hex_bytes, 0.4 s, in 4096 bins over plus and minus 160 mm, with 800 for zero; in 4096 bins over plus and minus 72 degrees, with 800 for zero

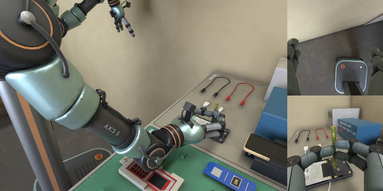R 201 318 431, 83 1 56, 56 -2 -83, 0, tips 0 -10 130, 12 6 131, -12 7 131. L -98 238 1097, 31 93 20, 54 0 -84, 126, tips 0 75 145, 12 -74 147, -12 -74 147. Base. Camera 398, 0 51 86, 100 0 0

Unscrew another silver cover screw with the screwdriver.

8187F080699A812800FFF800800800800800800800800800803805801800800800000800800800800800800800800800800800800
